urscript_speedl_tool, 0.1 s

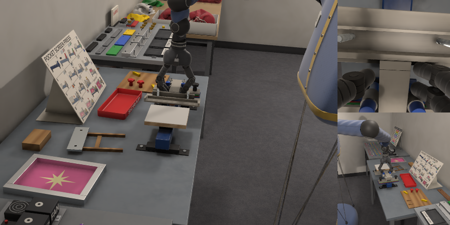R 59 682 1695, -2 100 1, -99 -2 13, 50, tips 0 -37 176, 15 36 178, -15 35 178. Base. Camera 801, 2 42 91, 100 -5 0

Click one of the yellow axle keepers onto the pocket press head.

speedl(in_tool([-0.004, 0.000, -0.073, 0.00, 0.00, 0.00]), a=5)
rq_move(171)
set_thumb([0.000, 0.000, 0.000])
set_index([0.000, 0.000, 0.000])
set_middle([0.000, 0.000, 0.000])
set_base([0.000, 0.000, 0.00])
